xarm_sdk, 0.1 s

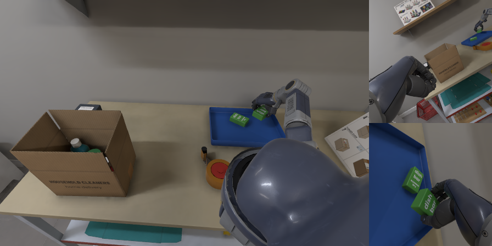R 299 -826 105, -2 -36 -93, 100 -8 1, 49, tips 16 16 124, 21 80 125, 4 80 125, -13 80 122, -27 76 109. L 396 341 353, 9 -50 -86, -51 72 -47, 0, tips 15 -41 123, 21 -51 125, 5 -50 125, -13 -51 122, -28 -53 109. Base. Head -45 41. Camera 91 -62 630, 53 -54 -65, -71 -70 0
right.set_servo_cartesian([298.9, -825.7, 105.3, 179.6, 21.0, 85.2])
right.set_gripper_position(438)
right.move_thumb(16.1, 16.0, 124.5)
right.move_index(21.0, 80.4, 125.4)
right.move_middle(3.8, 80.4, 125.2)
right.move_ring(-12.9, 80.2, 121.7)
right.move_little(-27.4, 76.4, 109.5)
left.set_servo_cartesian([396.5, 340.5, 352.9, -151.6, -10.8, -150.9])
left.set_gripper_position(0)
left.move_thumb(14.6, -41.1, 123.3)
left.move_index(21.0, -51.1, 125.4)
left.move_middle(4.5, -49.5, 124.6)
left.move_ring(-12.6, -50.9, 121.9)
left.move_little(-27.9, -52.6, 109.0)
base.move(0.0, 0.0, 0.0)
head.move(-45.3, 40.7)

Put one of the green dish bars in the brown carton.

right.set_servo_cartesian([336.1, -778.6, 126.5, 179.6, 21.7, 90.7])
right.set_gripper_position(306)
right.move_thumb(15.1, 36.0, 120.5)
right.move_index(21.0, 66.6, 123.4)
right.move_middle(3.8, 73.6, 124.0)
right.move_ring(-12.7, 76.4, 121.4)
right.move_little(-27.4, 76.2, 109.5)
left.set_servo_cartesian([397.1, 340.8, 352.8, -151.5, -10.8, -150.9])
left.move_thumb(14.8, -43.5, 123.0)
left.move_index(21.2, -48.2, 124.3)
left.move_middle(4.6, -48.5, 124.3)
left.move_ring(-12.6, -51.3, 121.9)
left.move_little(-27.9, -53.0, 109.0)
base.move(0.1, 0.0, 0.0)
head.move(-45.2, 40.8)
